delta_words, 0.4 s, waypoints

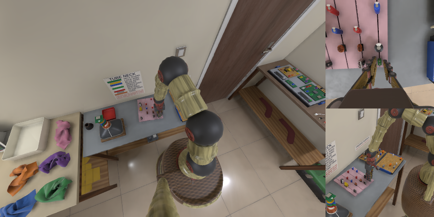R -26 954 460, 0 100 0, 98 0 18, 22. Camera 1001, 0 88 48, 100 0 0

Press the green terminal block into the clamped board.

R down 9 tipaway 0 close 22
